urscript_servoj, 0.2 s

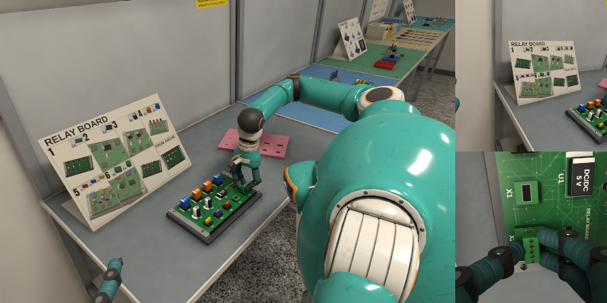R joints 79 51 -68 124 80 -91 102, 351 -105 64, 4 0 -100, 97 -22 4, 9, tips 0 -13 146, 12 13 147, -12 13 146. L joints 7 46 63 107 -65 86 -123, 349 479 326, 76 -64 -7, -64 -77 6, 126, tips 0 75 145, 12 -74 147, -12 -74 147. Torso joints 480. Base. Camera 61 555 664, 40 -74 -55, -88 -47 -1
servoj([1.3721, 0.8925, -1.1920, 2.1720, 1.3961, -1.5819, 1.7750]) # right
rq_move(237) # right
set_thumb([0.000, -0.013, 0.146]) # right
set_index([0.012, 0.013, 0.147]) # right
set_middle([-0.012, 0.013, 0.146]) # right
servoj([0.1145, 0.8072, 1.1011, 1.8606, -1.1422, 1.4986, -2.1524]) # left
rq_move(0) # left
set_thumb([0.000, 0.075, 0.145]) # left
set_index([0.012, -0.074, 0.147]) # left
set_middle([-0.012, -0.074, 0.147]) # left
set_torso([0.480])
set_base([0.000, 0.000, 0.0000])

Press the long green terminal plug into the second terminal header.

servoj([1.3676, 0.8907, -1.1975, 2.1703, 1.3868, -1.5793, 1.7748]) # right
rq_move(255) # right
set_thumb([0.000, 0.010, 0.134]) # right
set_index([0.012, -0.006, 0.139]) # right
set_middle([-0.012, -0.004, 0.139]) # right
servoj([0.1156, 0.8085, 1.1017, 1.8612, -1.1417, 1.4977, -2.1514]) # left
